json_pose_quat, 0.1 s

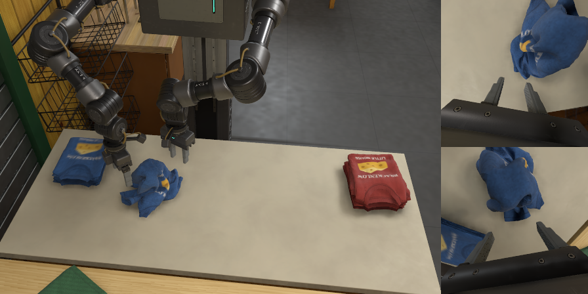R 512 -176 135, 0 1 -100, 74 67 1, 90. L 398 -8 127, 1 0 -100, -41 -91 0, 43. Base. Camera 1445 298 1205, -71 -11 -69, -15 99 0
{"right": {"position": [0.512, -0.176, 0.135], "rotation": [0.000, 0.403, 0.915, 0.003], "gripper": 0.090}, "left": {"position": [0.398, -0.008, 0.127], "rotation": [0.001, -0.977, 0.212, -0.006], "gripper": 0.043}, "base": [0.000, 0.000, 0.000]}

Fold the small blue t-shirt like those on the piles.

{"right": {"position": [0.518, -0.178, 0.126], "rotation": [0.000, 0.376, 0.927, 0.003]}, "left": {"position": [0.397, -0.017, 0.121], "rotation": [0.000, -0.986, 0.168, -0.005]}}
